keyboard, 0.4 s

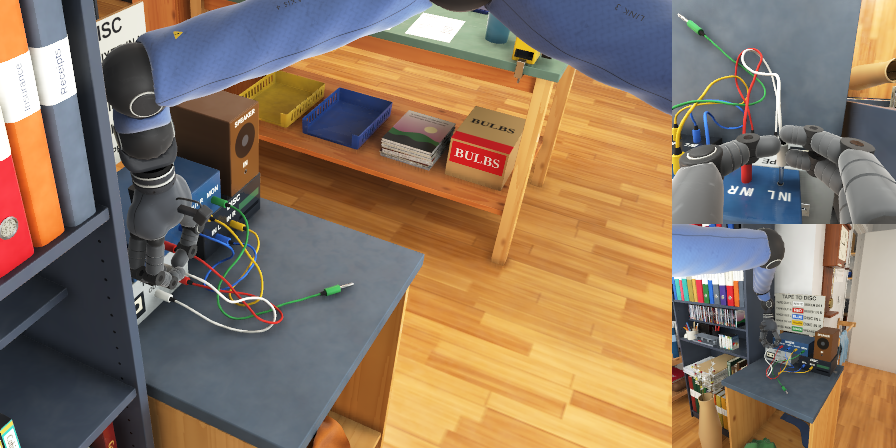R -207 749 862, 6 100 8, -45 10 -89, 1, tips 0 -15 160, 15 5 161, -15 13 161. Base. Camera 873, 4 60 80, 100 -7 0

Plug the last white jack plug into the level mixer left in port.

> a9 r1 w5 x1 thumb 0 1 -1
